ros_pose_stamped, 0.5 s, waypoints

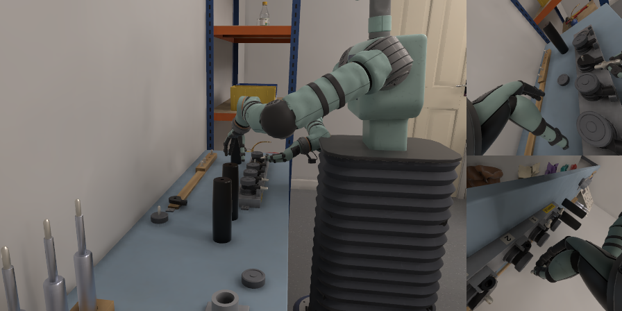R 345 -92 103, 92 -28 -25, 27 96 -10, 3, tips 13 32 104, 17 45 105, 3 50 105. L 460 -10 128, 0 0 -100, -65 76 0, 81, tips 13 8 104, 18 -87 105, 4 -87 106. Base. Camera 283 1220 451, 14 -96 -25, -99 -15 1
right_pose: {position: {x: 0.3449, y: -0.0918, z: 0.1033}, orientation: {x: 0.078, y: 0.788, z: -0.122, w: 0.598}}
right_gripper: {position: 0.0027}
right_thumb: {thumb_x: 0.0129, thumb_y: 0.0324, thumb_z: 0.1044}
right_index: {index_x: 0.0174, index_y: 0.0451, index_z: 0.1052}
right_middle: {middle_x: 0.0034, middle_y: 0.0502, middle_z: 0.1051}
left_pose: {position: {x: 0.4605, y: -0.0099, z: 0.1275}, orientation: {x: -0.345, y: 0.939, z: 0.000, w: 0.000}}
left_gripper: {position: 0.0806}
left_thumb: {thumb_x: 0.0128, thumb_y: 0.0083, thumb_z: 0.1039}
left_index: {index_x: 0.0182, index_y: -0.0866, index_z: 0.1051}
left_middle: {middle_x: 0.0036, middle_y: -0.0869, middle_z: 0.1057}
base: {forward: 0.0000, left: 0.0000, turn_left: 0.000}

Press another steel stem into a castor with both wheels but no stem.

right_pose: {position: {x: 0.3156, y: -0.0690, z: 0.0566}, orientation: {x: -0.153, y: 0.689, z: -0.140, w: 0.694}}
right_gripper: {position: 0.0005}
right_thumb: {thumb_x: 0.0131, thumb_y: 0.0381, thumb_z: 0.1022}
right_index: {index_x: 0.0175, index_y: 0.0435, index_z: 0.1041}
right_middle: {middle_x: 0.0031, middle_y: 0.0474, middle_z: 0.1041}
left_pose: {position: {x: 0.4606, y: -0.0100, z: 0.1275}, orientation: {x: -0.345, y: 0.939, z: -0.001, w: 0.000}}
left_thumb: {thumb_x: 0.0128, thumb_y: 0.0086, thumb_z: 0.1045}
left_index: {index_x: 0.0181, index_y: -0.0868, index_z: 0.1053}
left_middle: {middle_x: 0.0037, middle_y: -0.0873, middle_z: 0.1057}
base: {forward: 0.0002, left: 0.0001, turn_left: 0.000}
